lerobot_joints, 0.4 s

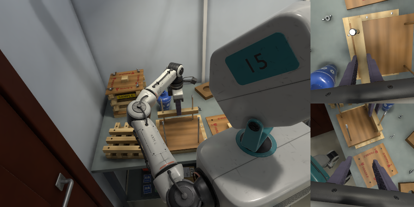R joints 112 51 -59 133 -63 99 -130, 306 -134 272, 30 25 -92, 64 -77 0, 60. L joints 105 6 -99 64 107 -90 -54, 534 18 118, -1 0 -100, -94 34 0, 25. Torso joints 272. Base. Camera -154 321 846, 73 -19 -66, -37 -92 -14
{"right_j1.pos": 111.8, "right_j2.pos": 50.7, "right_j3.pos": -58.6, "right_j4.pos": 132.6, "right_j5.pos": -63.0, "right_j6.pos": 98.5, "right_j7.pos": -129.8, "right_grip.pos": 47, "left_j1.pos": 104.7, "left_j2.pos": 6.4, "left_j3.pos": -99.4, "left_j4.pos": 63.5, "left_j5.pos": 106.8, "left_j6.pos": -89.9, "left_j7.pos": -54.2, "left_grip.pos": 20, "t1.pos": 272.0, "forward.pos": 0.0, "left.pos": 0.0, "turn_left.pos": 0.0}

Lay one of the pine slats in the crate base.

{"right_j1.pos": 111.8, "right_j2.pos": 50.7, "right_j3.pos": -58.7, "right_j4.pos": 132.6, "right_j5.pos": -63.0, "right_j6.pos": 98.5, "right_j7.pos": -129.7, "right_grip.pos": 47, "left_j1.pos": 100.2, "left_j2.pos": 6.9, "left_j3.pos": -101.8, "left_j4.pos": 65.6, "left_j5.pos": 103.9, "left_j6.pos": -84.9, "left_j7.pos": -53.1, "left_grip.pos": 28, "t1.pos": 272.4, "forward.pos": 0.0, "left.pos": -0.1, "turn_left.pos": 0.0}
